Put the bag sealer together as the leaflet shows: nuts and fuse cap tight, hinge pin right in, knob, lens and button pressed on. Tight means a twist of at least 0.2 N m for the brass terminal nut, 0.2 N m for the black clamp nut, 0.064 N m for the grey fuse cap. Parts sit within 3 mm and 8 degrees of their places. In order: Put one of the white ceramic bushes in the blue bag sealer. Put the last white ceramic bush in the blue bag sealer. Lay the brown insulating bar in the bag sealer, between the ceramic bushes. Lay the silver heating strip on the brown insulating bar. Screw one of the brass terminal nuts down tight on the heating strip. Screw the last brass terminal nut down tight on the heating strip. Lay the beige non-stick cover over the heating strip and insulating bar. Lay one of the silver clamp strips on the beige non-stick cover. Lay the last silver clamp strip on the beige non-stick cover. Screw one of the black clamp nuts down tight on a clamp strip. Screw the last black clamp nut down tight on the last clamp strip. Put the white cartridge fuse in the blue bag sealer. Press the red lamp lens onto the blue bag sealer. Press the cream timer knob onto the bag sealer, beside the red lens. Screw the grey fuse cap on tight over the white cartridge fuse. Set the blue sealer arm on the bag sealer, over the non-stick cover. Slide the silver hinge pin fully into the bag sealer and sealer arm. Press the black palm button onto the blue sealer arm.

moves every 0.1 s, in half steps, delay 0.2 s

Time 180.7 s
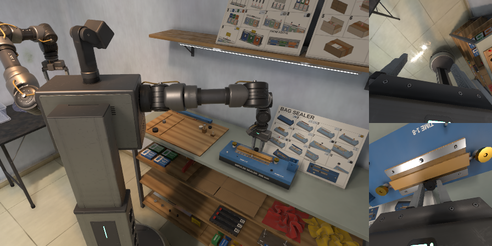C531 R600701510500600500415500552031e571599465 L313632585500600500600500504110e292553526

R500500500500390500500
R498500501500392500500
R500498500500392500500e500496500
R500498500500392500500
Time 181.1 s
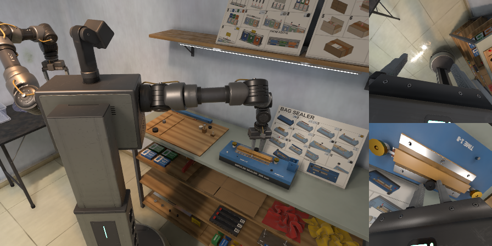C531 R600701509500600500403500475031e571596466 L313632585500600500600500504110e292553526

R500500500500398500500
R499502498500436500500
R500500500500478500500
hold
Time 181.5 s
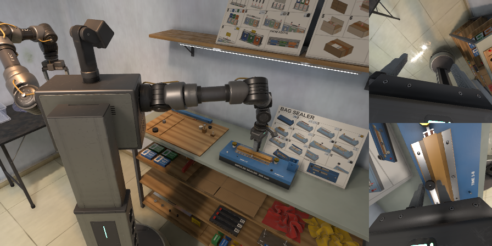C531 R600701509500600500441500420031e571596467 L313632584500600500600500504110e292553526

hold
R500500500500500500487
hold
hold
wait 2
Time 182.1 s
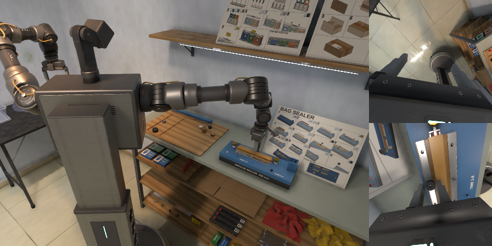C531 R600701509500600500442500419025e571596467 L313632585500600500600500504110e292553526

hold
R499500498500508500500
R499500498500546500500
R499500498500586500500
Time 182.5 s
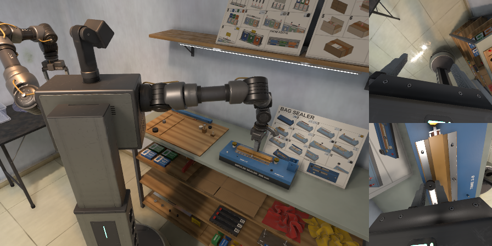C531 R600701509500600500440500420024e571595467 L313632585500600500600500504110e292553526

R499498498500606500500
R499498498500610500500e500512493
R499498498500610500500
R499498498500610500500
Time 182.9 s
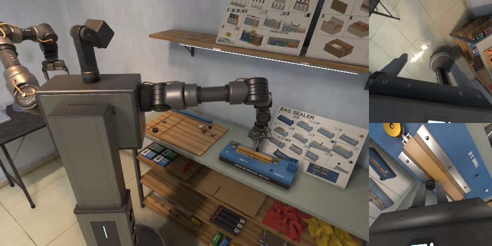C531 R600701510500600500402500479023e571597466 L313632585500600500600500504110e292553526

R499498498500610500500
R499498498500612500500
R499498498500610500500e500512493
R497498499501610502500
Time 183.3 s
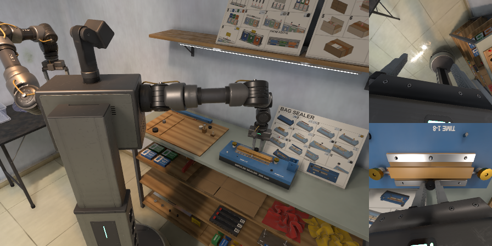C531 R600701510500600500418500557023e571598465 L313632585500600500600500504110e292553526

R497498499501610502500
R497498499500612500500
R497498499500610500500
R497498499500610500500e501510497
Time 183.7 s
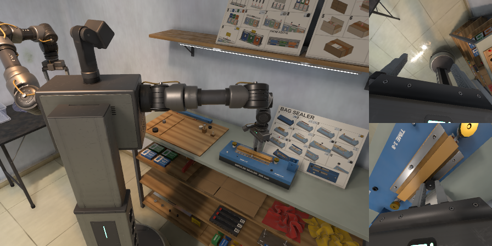C531 R600701509501600500486500599023e571600464 L313632585500600500600500504110e292553526

R497498499501610502500
R497498499501610502500
R497498499501610502500e500512493
R497498499500610500500
